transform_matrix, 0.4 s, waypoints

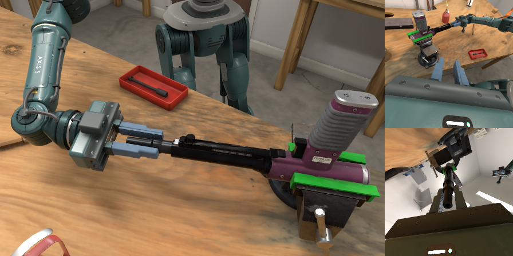R 549 -470 133, 65 76 2, -75 63 21, 24. L 538 -12 320, 5 -84 -54, -100 -5 -1, 24. Base. Camera 869 -603 514, -60 39 -70, 49 87 6
right matrix: -0.149 -0.749 0.646 0.549 0.152 0.628 0.763 -0.470 -0.977 0.211 0.020 0.133; gripper: 0.024
left matrix: 0.020 -0.999 0.047 0.538 -0.541 -0.051 -0.839 -0.012 0.841 -0.008 -0.542 0.320; gripper: 0.024
base: 0.000 0.000 0.000

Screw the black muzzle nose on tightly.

right matrix: -0.231 -0.724 0.650 0.549 0.220 0.612 0.760 -0.470 -0.948 0.319 0.018 0.131; gripper: 0.000
left matrix: 0.020 -0.999 0.047 0.538 -0.542 -0.051 -0.839 -0.012 0.840 -0.009 -0.542 0.320
